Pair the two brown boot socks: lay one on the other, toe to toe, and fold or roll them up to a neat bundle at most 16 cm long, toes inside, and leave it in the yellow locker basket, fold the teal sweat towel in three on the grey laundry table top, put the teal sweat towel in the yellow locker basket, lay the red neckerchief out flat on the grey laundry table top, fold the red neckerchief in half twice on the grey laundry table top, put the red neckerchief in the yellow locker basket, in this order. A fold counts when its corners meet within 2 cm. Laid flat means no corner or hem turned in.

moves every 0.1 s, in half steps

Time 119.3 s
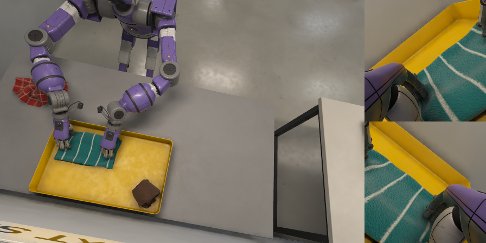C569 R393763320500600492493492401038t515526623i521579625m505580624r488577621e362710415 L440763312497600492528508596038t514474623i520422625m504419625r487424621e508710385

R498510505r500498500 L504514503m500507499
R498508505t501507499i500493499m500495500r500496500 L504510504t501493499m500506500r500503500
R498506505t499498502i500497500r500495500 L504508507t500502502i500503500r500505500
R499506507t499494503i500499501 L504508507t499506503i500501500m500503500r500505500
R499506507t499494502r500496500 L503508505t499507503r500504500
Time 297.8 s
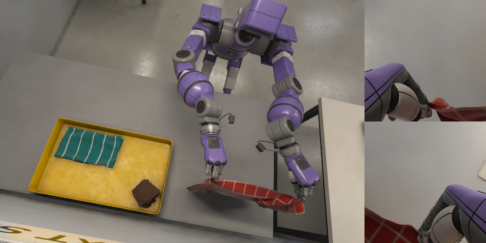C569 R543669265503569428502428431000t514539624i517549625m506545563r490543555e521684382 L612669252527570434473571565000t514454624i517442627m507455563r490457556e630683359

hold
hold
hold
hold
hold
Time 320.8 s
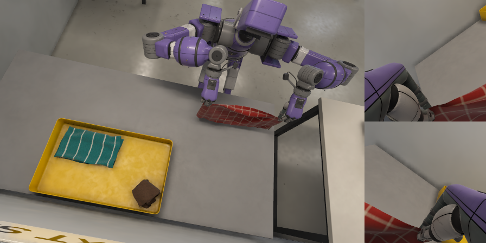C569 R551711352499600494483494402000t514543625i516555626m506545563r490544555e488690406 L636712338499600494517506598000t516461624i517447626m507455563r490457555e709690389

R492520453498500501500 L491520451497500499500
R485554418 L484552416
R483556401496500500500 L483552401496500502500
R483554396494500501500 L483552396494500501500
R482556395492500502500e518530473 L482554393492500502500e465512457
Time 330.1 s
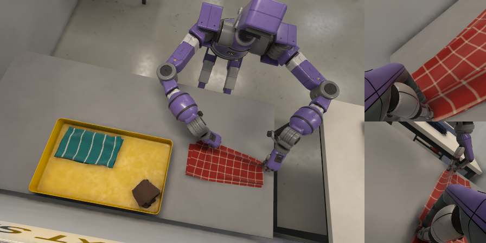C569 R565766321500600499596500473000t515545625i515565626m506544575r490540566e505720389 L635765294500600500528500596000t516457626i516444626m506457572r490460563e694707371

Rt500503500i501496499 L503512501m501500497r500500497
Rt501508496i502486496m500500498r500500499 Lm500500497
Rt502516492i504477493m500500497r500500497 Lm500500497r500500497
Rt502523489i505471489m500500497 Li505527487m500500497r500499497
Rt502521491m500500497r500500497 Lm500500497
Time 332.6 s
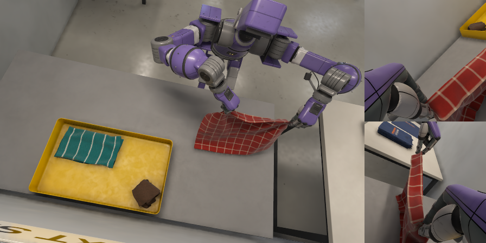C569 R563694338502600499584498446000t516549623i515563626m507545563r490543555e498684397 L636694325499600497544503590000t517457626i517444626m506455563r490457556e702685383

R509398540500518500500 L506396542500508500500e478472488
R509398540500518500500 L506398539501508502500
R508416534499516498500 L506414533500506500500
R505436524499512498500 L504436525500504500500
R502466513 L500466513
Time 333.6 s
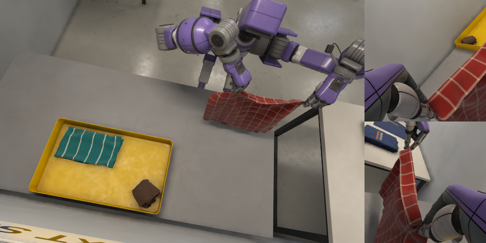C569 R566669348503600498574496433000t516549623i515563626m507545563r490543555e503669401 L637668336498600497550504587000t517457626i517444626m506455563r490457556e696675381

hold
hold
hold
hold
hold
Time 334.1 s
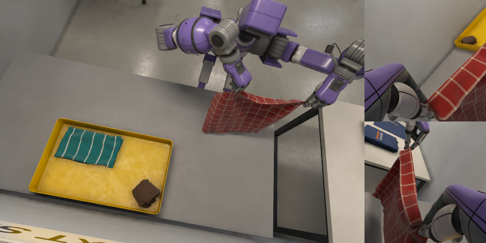C569 R566669348503600498574496433000t516549623i515563626m507545563r490543555e503669401 L637668336498600497550504587000t517457626i517444626m506455563r490457556e696675381

hold
hold
hold
hold
hold
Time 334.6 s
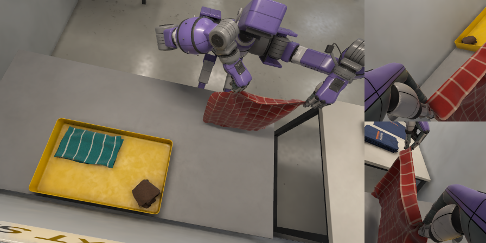C569 R566669348503600498574496433000t516549623i515563626m507545563r490543555e503669401 L637668336498600497550504587000t517457626i517444626m506455563r490457556e696675381

hold
hold
hold
hold
hold
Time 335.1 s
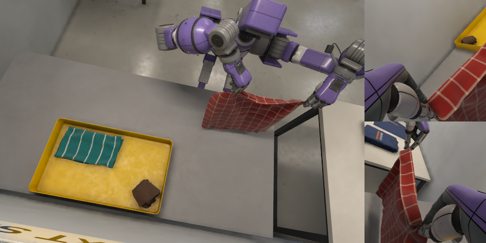C569 R566669348503600498574496433000t516549623i515563626m507545563r490543555e503669401 L637668336498600497550504587000t517457626i517444626m506455563r490457556e696675381

hold
hold
hold
hold
hold
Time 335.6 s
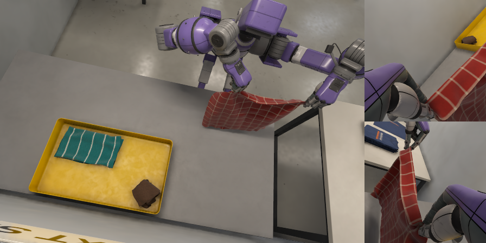C569 R566669348503600498574496433000t516549623i515563626m507545563r490543555e503669401 L637668336498600497550504587000t517457626i517444626m506455563r490457556e696675381

hold
hold
hold
hold
hold
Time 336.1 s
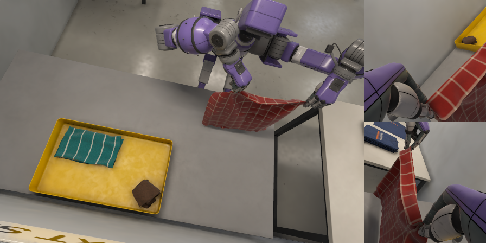C569 R566669348503600498574496433000t516549623i515563626m507545563r490543555e503669401 L637668336498600497550504587000t517457626i517444626m506455563r490457556e696675381

hold
hold
hold
hold
hold
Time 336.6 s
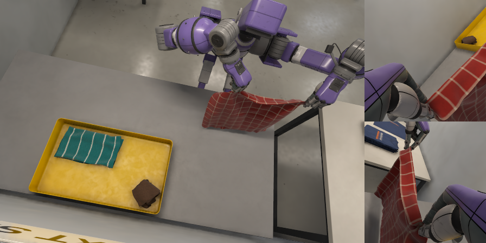C569 R566669348503600498574496433000t516549623i515563626m507545563r490543555e503669401 L637668336498600497550504587000t517457626i517444626m506455563r490457556e696675381

hold
hold
hold
hold
hold
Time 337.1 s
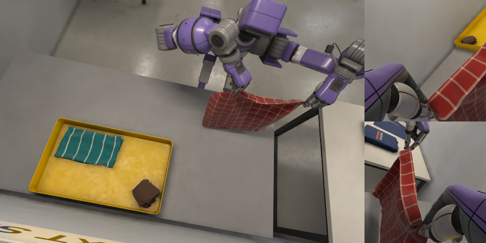C569 R566669348503600498574496433000t516549623i515563626m507545563r490543555e503669401 L637668336498600497550504587000t517457626i517444626m506455563r490457556e696675381

hold
hold
hold
R502504508500502500500 L499520507
R503514514499504498500 L500544513
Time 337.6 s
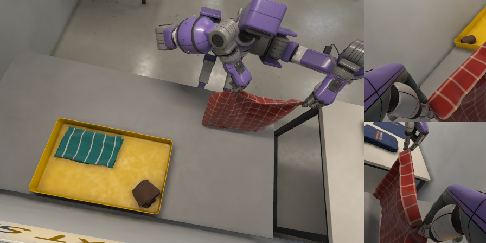C569 R566669349503600498574497433000t516549623i515563626m507545563r490543555e502669401 L637670336498600497550504587000t517457626i517444626m506455563r490457556e697676381

R502532513497506499500 L500572513498500501500
R501548502496508497500 L497592504e541548524
R494554465495510494500e478528505 L492586466496500504500
R485554427491512491500 L486568429490500507500
R480550403487516488500 L484552403485500510500
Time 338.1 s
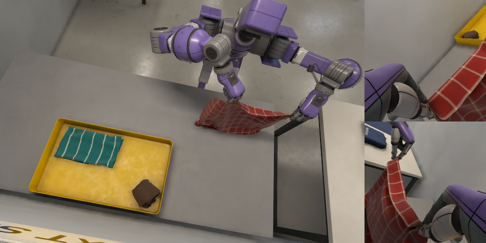C569 R564682340507599492567489427000t515549623i515563626m507545563r490543555e497676402 L635691328495599491549510586000t517457626i517444626m506455563r490457556e704687384

R481542395487518487500 L483542396483500511500
R480538394484518486500 L483538392479500513500
R481540395482518487500e503536483 L485540395479500511500
R481552404480516488500e501538484 L484550403480498510500
R483566412480516488500e496544488 L486562411480498510500
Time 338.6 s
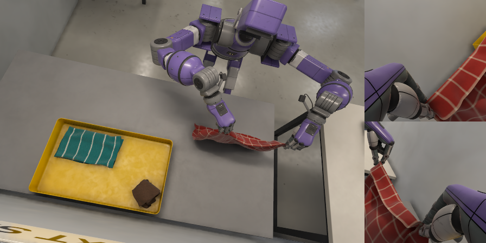C569 R560694313516596476553471420000t515550623i515563626m507545563r490543555e498686397 L630703301486596475547529583000t517457626i517444626m506455563r490457556e700694378

R483578417481516489500 L487572417479498511500e492534488
R483582419479514490500 L488578419479498511500
R486582424479512490500 L488576423479498513500
R486586424481514489500 L488582423481498512500
R485586422479514490500 L487580421480498510500
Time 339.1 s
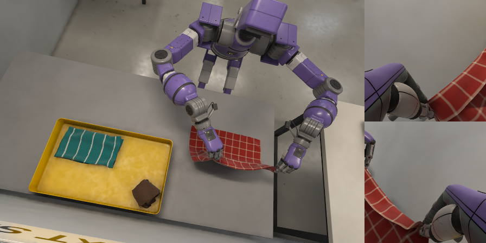C569 R556716291521588458539453421000t515550623i515563626m507545563r490543555e498700393 L626724279477588459542547577000t517457626i517445626m506455563r490457556e697705374

R485586422479514490500 L489582420480496510500t501470487
R485586422479514490500 L489582420480496510500
R487586426480514492500 L488580423480498510500
R489590429481514494500 L489580429480496510500
R489592434481514494500 L492580435482496509500
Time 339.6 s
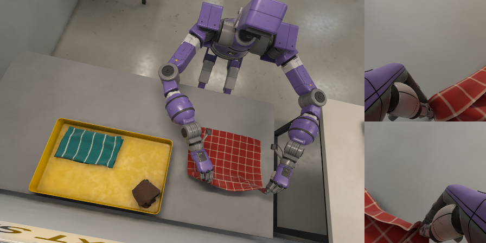C569 R552739271521578441526438426000t515550623i516563626m507545563r490543555e508717387 L623745259470578445536563569000t517457626i517444626m506455563r490457556e685718367

R491582446484512495500 L493572447485496505500
R493570459487512497500 L494556458488496504500
R494550471490510498500 L495540469491496505500
R496536479493506499500 L497526477493496504500
R495528482495504498500 L498522483
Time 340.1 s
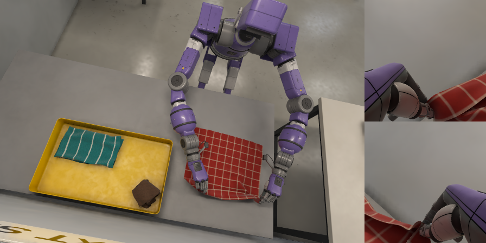C569 R551753262518572433519430431000t514550623i516563626m507545563r490543555e520727383 L621757250469572438532569565000t517457626i517444626m506455563r490457556e673726363

R498522483495504498500 L499520485496498502500
R497514490
hold
L500500500
hold
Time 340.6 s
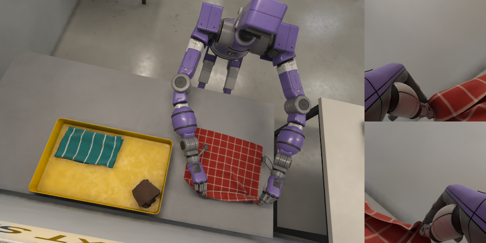C569 R550756261517570431517429432000t514550623i516563626m507545563r490543555e523727382 L621759249469571437531571564000t517457626i517444626m506455563r490457556e670727361

hold
hold
R500498500 L500496500
R502496499t502509496i503481493m500499502r500500502 Lt500481493i503519492m500500502r500500502
R500494500t501486502i500500499m500497504r500499505 L500494500t499507500i500495499m500500504r500501505
R500494500t501468502i500517499m500499509r500496507 L500494500t498527500i498477500m500502508r500502508
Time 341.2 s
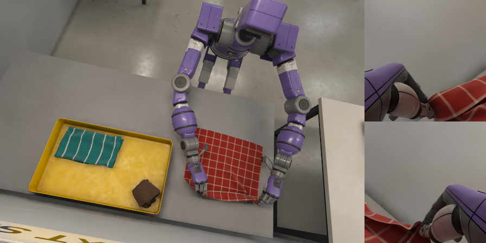C569 R550755261517570431517429432000t515547623i516562625m507544565r490542557e523727381 L621758249469571437531570564000t517457626i518443626m506455565r490458558e670726361

R500496500t501466502i499523500m500500506r500497507 L500494500t498533499i498475499m500501508r500500506
R500494500t500471500m500500504r500499506 L500494500i498477499m500502505r500501505
R500494500t499485499m500500504 L502494499t499514498i499490499m500499504r500501503
R498492501i500501500 L500492500
R500480504505500502500 L500476504505500497500t500502500
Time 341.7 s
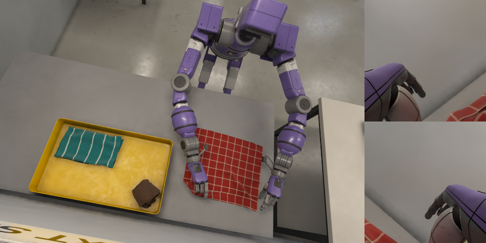C569 R550753261517570431517429432039t515510625i515585625m507543574r490540566e523727382 L621756248469571437531571564039t515490624i515415625m507456574r490460566e671726361

R502468513513500503500 L502456513511500495500
R503452532521498505500 L502438530517506489500
R504450552529494508500e437460518 L504436547524510486500e552394505
R501456573534490510500e430444522 L513450565530514485500e553412516
R501470596539486511500e429446532 L512466586537524479500e554446527
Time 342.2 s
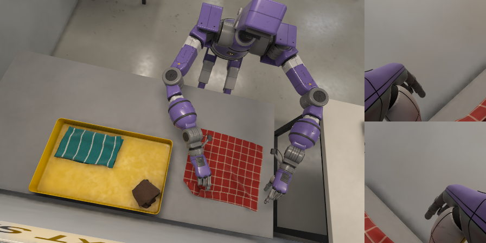C569 R550743271515584447523445420039t515509624i515584626m507543574r490540566e511720386 L623744258474583452541555573040t515491625i515415625m506456574r490460566e682708363

R504482610539482511500e436454537 L508480599536532477500e549470527
R501494614538482512500 L507490602533534477500e539476525
R500502614536482513500 L510500600529532478500
R500512614533484512500 L512508599525530478500
R499518613528484511500 L516518597521528480500
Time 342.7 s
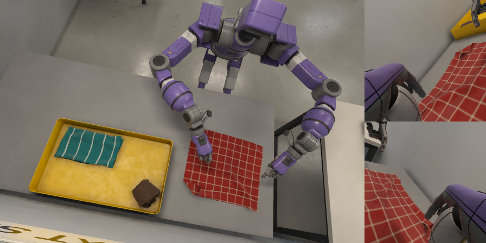C569 R551742302509597478540476412039t515509624i515584626m507543574r490540566e495711396 L626742285484597482569524568040t515491625i515415625m506456574r490460566e693702371

R497524614523484511500e456492547 L519524596518528482500
R497530614523486511500e459490548 L519528596516526483500
R497530609521486510500e464490545 L520528593514526484500
R497526596518488509500e472496539 L517526583512522485500
R497522573514490506500 L512522563510516488500
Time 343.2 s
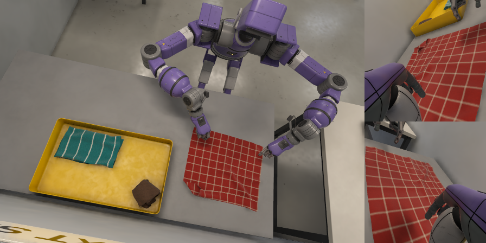C569 R549749331501600496552495415039t515509624i515584626m507543574r490540566e485710408 L632749310497600497585504553040t515491625i515415625m506456574r490460566e702702379

R500514545511494504500 L507514537507510492500
R500508518 L503508514
L500502504502502499500
L500500500
hold
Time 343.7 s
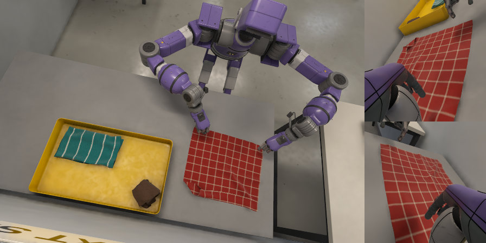C569 R549751337500600500554500416039t515509624i515584626m507543574r490540566e484710411 L633751315500600500587500549040t515491625i515415625m506456574r490460566e704702381

hold
R507522492 L490520494
R512544483503500501500 L481544489
R514564479 L478562487501500497500e480512479
R512568480 L480568488e481512480
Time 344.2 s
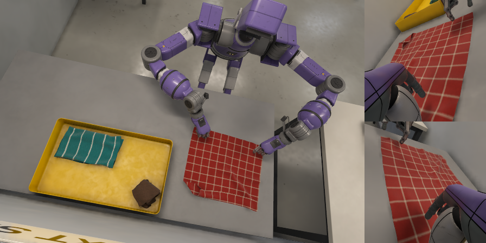C569 R552761334499600502555502416039t515509624i515584626m507543574r490540566e486713408 L629761313501600501587498549040t515491625i515415625m506456574r490460566e701704378

R508554489 L487552493
R503534496 L496534497
R499512498 L500514500
R498508501i500501500
Ri500501500
Li501500500
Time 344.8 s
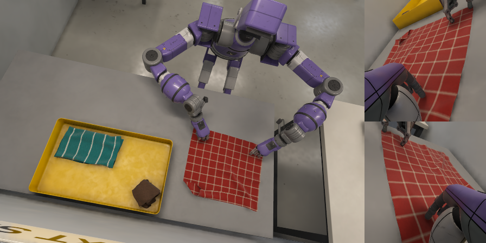C569 R552766333500600500555500416038t515510624i515583625m507543574r490540566e487717407 L628766313501600500587500549039t515491625i515417625m506456574r490460566e699706376

Rt500503500i500497500 Lt500498500i501503500
R498510501t500505500i500495500 Lt500496500i501505500
L502510499
Ri500495500 Lt500496500i500506500
Rt500504500i500495500 Lt500496500
R498510501t500504500 Li500505500
Rt501504500 L503512501t500496500i500505500
Rt501504500i501495500 Lt500496500
Rt501504500 Lt500496500i500505500
Rt501504500i501499500 Lt500496500
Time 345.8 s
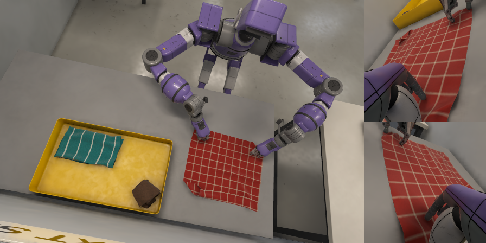C569 R552766333500600501555500416032t515515624i515581625m507543574r490540566e487717407 L628766312501600500587500549032t515486625i514421625m506456574r490460566e699706376

Rt500504500 Lt500496500i500505500
Rt500504500 L504510503t500495500
Rt500504500 Li501505500
Rt500504500i500499500 L503512501t501495500i501505500
Rt500504500 Lt501495500
Li500505500
Rt500504500 Lt500495500i500505500
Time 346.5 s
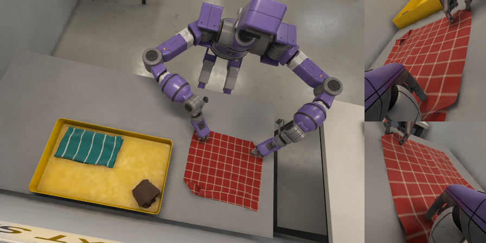C569 R552766333500600501554501416029t515518624i515582625m507543574r490540566e487717407 L628766312501600500587500549025t515480625i515424625m507456574r490460566e699706376

Lt500495500
Lt500495500i500506500
Rt500504500 Lt500495500
Lt501495500i501507500
L505512502t501495500
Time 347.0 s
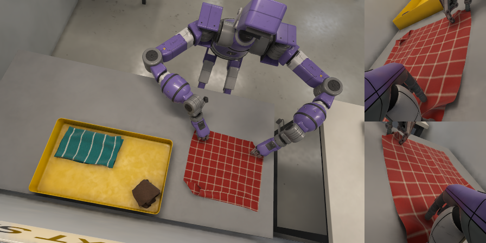C569 R552766333500600501554501416027t514520624i515582625m507543574r490540566e487717406 L627766312500600500587500549018t515474625i514425626m507456574r490460566e699706376

Rt500504500 Lt500495500i500508500
Lt500495500
Rt501504500 Lt500496500i501503499
Rt501504500i500499500 Lt500495500
Lt500495500
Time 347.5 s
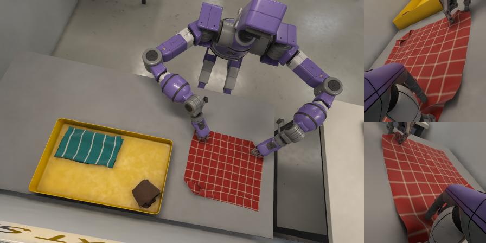C569 R552766333499600501555501416025t514523625i515582625m507543574r490540566e487717406 L628766313500600500587500549010t515466625i515428626m507456574r490460566e699706376

Rt501504500 Li500501500
Lt500495500
Rt500504500 L502510499t500495500
Rt500504500 Lt500495500
Rt500504500 Lt500495500
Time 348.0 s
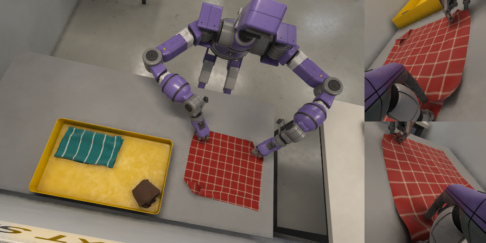C569 R552766333499600501555501416022t514525625i515582625m507543574r490540566e487717406 L628766313501600500587499549003t515460625i515428626m507456574r490460566e699706376

R497508499t500504500 Lt500494500
Rt501505500 L502512499t500494500
hold
Rt500505499 Lt500494498i500508499
R500510500 Lt502485494i502517496m500501497r500500498
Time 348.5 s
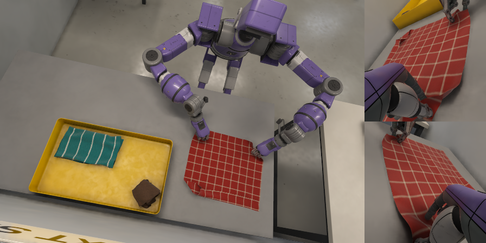C569 R552766333499600501555501416018t515529625i515582625m507543574r490540566e487717406 L628766313501600500587499549000t515454625i515429626m507456574r490460566e699706376

Rt500504500 Lt502477490i503525493m500500497r500500497
Rt499492500i504492500 Lt502480490i503523492m500500497
Lt502481491m500500497r500500497
Ri503492500 Lm500500497r500500497
Lm500500497
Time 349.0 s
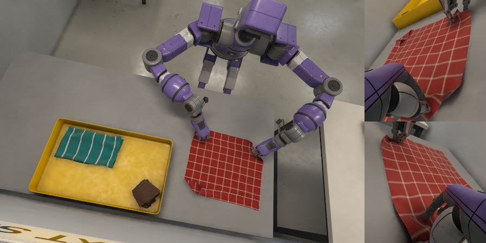C569 R553766333500600500555500416021t513524624i519578625m507543574r490540566e487717406 L628766313500600500587500549000t516448623i515435625m507455570r490460561e699706376

Lm500500497r500499497
Lm500500497
Lm500500497r500499497
Lm500500497
Lm500500497r500499498
Lm500500497
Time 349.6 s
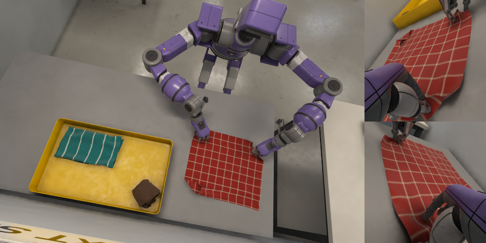C569 R553766333500600500555500416022t513524624i519578625m507543574r490540566e487717407 L628766313500600500587500549000t516448623i515435624m507454566r490458557e699706376

Lr500499499
Lm500500498
hold
Rt502499500i499498500 Lm500501498
Rt502504500i496497500
R496510502504502503500t501503500
